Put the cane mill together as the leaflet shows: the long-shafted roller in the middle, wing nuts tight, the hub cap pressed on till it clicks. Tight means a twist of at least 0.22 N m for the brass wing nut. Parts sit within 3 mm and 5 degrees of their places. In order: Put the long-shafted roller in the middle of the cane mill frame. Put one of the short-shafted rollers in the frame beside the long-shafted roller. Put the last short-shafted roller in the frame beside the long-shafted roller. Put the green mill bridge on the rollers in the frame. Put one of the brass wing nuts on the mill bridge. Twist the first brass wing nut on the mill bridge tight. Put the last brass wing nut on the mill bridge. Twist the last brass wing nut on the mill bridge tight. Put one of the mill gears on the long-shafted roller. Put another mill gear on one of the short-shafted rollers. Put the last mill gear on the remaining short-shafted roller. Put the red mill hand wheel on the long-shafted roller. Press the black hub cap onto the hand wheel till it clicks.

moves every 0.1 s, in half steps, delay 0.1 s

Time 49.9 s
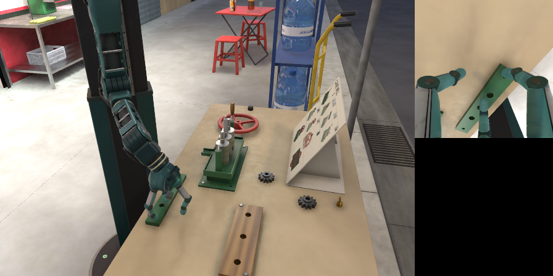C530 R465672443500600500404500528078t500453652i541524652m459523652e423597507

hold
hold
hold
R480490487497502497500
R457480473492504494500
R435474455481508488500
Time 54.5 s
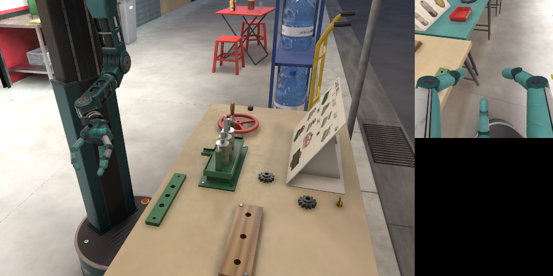C530 R407647467505562422416545531078t500453652i541524652m459523652e406596577

R501502497 B467498543
B475498532
B484499520
R501502497500502500500 B492499509
B503499509
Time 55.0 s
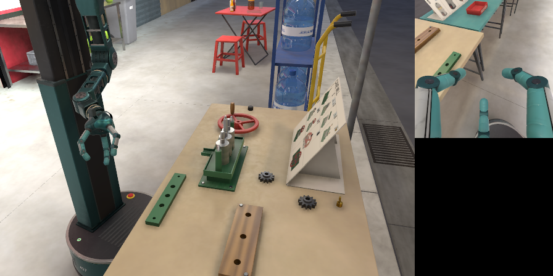C530 R409647480516562423413546518078t500453652i541524652m459523652e392596589

B514499520
R506502498 B526500539
R507502497 B536501556
B544502567
B549503574
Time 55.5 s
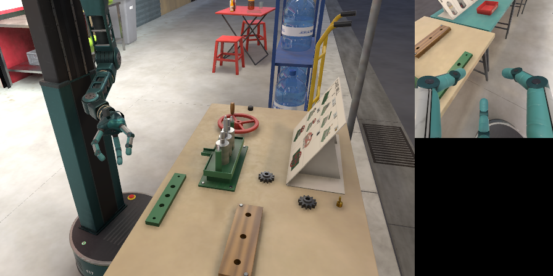C530 R425647479523562425412546511078t500453652i541524652m459523652e399596586

R504500501500498500500 B551504577
B551504576
B547503569
B541503560
B532502548
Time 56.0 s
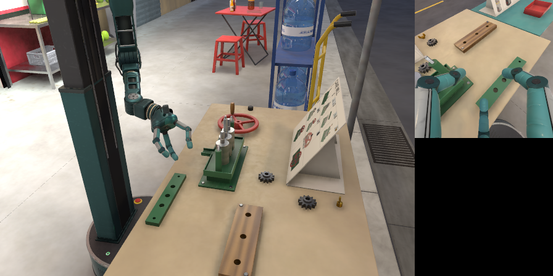C530 R474647486541562434412546488078t500453652i541524652m459523652e421596583

B521502531
R492498500 B510501514
hold
hold
R498498498500502500500
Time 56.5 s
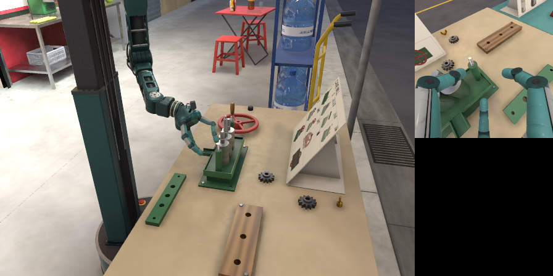C530 R492647492548562438414546479078t500453652i541524652m459523652e429596583

R502500498
hold
hold
hold
hold
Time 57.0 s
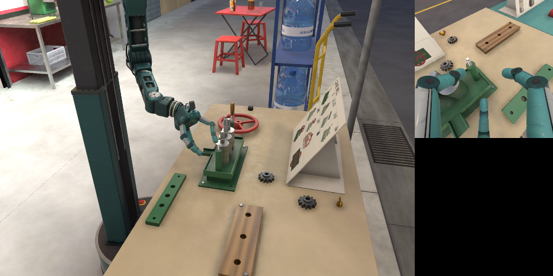C530 R492647492547562438413545480078t500453652i541524652m459523652e429596583

R477506482500506498500 B500500500
R454516465500514498500
R433530446500526500500
R422540435500532504500
R420546435503530510500
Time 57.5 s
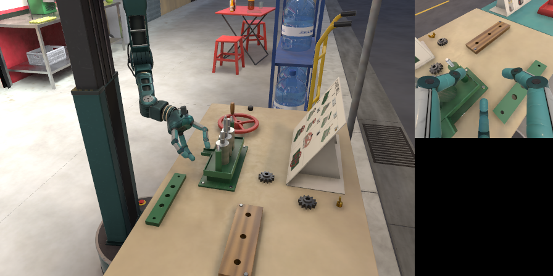C530 R483650485541562433412546489078t500453652i541524652m459523652e432596581

R428544439511524515500
R447534451531514520500
R464524464551510523500
R472520468565508524500
R476524470571506525500
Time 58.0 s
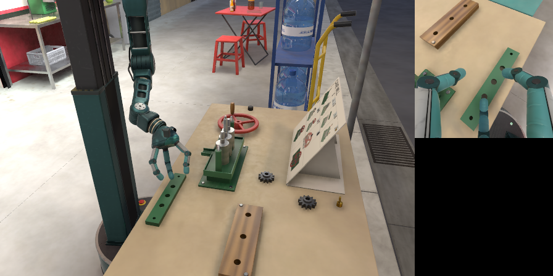C530 R466661471520579442406533512078t500453652i541524652m459523652e435598568

R476528472573506525500
R477532477571506521500
R485530485551506513500
R492528493526504508500
R500522502
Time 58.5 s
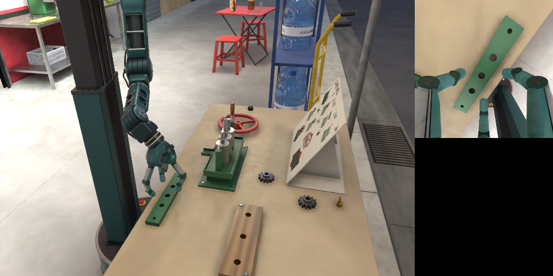C530 R460669466502600496404503528078t500453652i541524652m459523652e437592536

R500508502502500500500
R500500502500500500500
hold
hold
hold
